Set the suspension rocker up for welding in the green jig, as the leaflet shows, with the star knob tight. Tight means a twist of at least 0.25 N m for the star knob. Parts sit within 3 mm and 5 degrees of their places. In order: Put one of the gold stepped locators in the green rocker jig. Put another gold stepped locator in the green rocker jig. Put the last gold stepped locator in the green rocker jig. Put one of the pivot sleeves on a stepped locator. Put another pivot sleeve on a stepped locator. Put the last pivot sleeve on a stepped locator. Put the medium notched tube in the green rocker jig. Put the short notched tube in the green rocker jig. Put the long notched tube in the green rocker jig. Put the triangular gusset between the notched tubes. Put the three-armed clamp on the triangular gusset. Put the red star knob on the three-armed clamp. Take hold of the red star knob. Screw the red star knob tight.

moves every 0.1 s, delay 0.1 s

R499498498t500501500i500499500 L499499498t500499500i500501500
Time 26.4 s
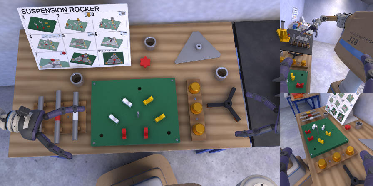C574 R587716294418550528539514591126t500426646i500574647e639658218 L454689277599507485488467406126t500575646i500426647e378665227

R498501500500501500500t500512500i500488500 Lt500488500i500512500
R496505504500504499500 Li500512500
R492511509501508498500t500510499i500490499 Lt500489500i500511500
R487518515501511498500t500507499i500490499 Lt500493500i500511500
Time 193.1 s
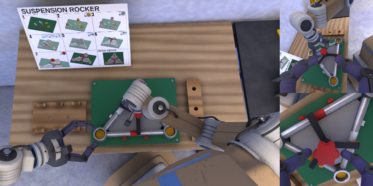C574 R499754305500600501404500529055t500464646i500535647e558709273 L466692274569563535524526406032t500525646i500476647e400666203

R501499499500445500500
R501499499500445500500
R501498500500445500500
R502498500500445500500
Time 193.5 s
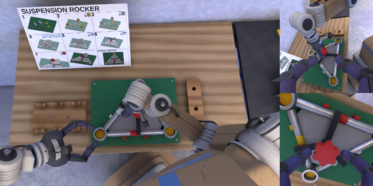C574 R499754305500600500414500449055t500464646i500535647e555709270 L466692274569563535524526406032t500525646i500476647e400666203

R502499499500446500500
R501499499500447500500
R501499500501446500500e497498501
R501499500501445500500t500505500i500495500e500499503
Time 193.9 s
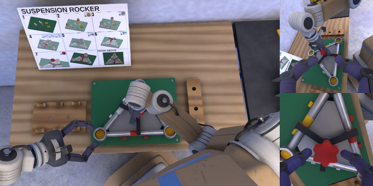C574 R499754305499600500479500402055t500464646i500535647e553709267 L466692274569563535524526406032t500525646i500476647e400666203

R502499500500445500500e500500503
R501499499500450500500t500505500i500495500e500500503
R501498499501468500500t500502500i500499500
R501498499500493500500t500506499i500491498
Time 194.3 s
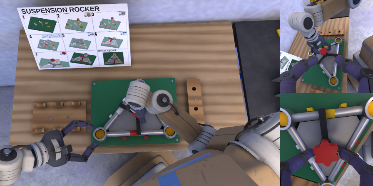C574 R499754305500600500548500412046t500468646i500531647e553709268 L466692274569563535524526406032t500525646i500476647e400666203

R501499500500521500500t500514496i500480494
R501499500500544500500t500520494i500472490
R502499500500553500500t500513497i500481495
R502499499500554500500t500512497i500483495
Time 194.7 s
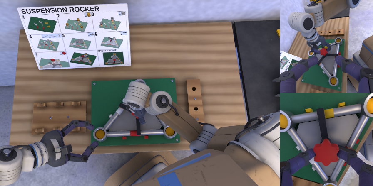C574 R499754305500600500515500401039t500472645i500527646e555709270 L466692274569563535524526406032t500525646i500476647e400666203

R502499499500555500500t500510497i500484496
R502499499500554501500i500486496
R502499499500555501500t500510498i500487497
R502499499500555500500
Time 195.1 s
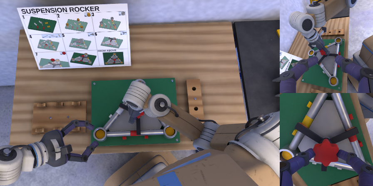C574 R499754305500600500447500415040t500471646i500527646e557709272 L466692274569563535524526406032t500525646i500476647e400666203

R502499499499555500500
R502499499499555500500
R501499499500555500500t500509498i500487497
R501499498500555500500t500508498i500488497
